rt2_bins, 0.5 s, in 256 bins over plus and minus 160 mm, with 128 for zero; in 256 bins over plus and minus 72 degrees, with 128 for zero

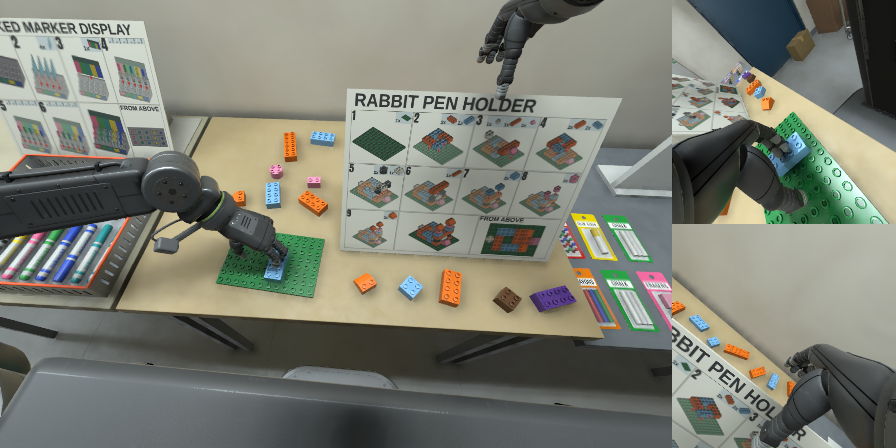R 537 -186 299, 0 0 -100, 100 0 0, 81, tips 13 -10 103, 18 89 104, 3 90 105, -11 90 102, -24 88 86. L 339 169 43, 1 8 -100, 7 99 8, 50, tips 12 -8 104, 20 -70 105, 6 -70 104, -8 -34 55, -18 -33 49. Base. Head 5 56. Camera 122 6 503, 55 5 -83, 8 -100 0

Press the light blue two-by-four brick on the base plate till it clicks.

0 128 128 128 128 128 128 0 128 128 128 128 128 128 128 128 128 128 128 128 128 128 128 128 128 121 128 128 128 90 128 128 128 128 127 128 128 126 128 128 128 128 128 128 128 128 128 128 128 128
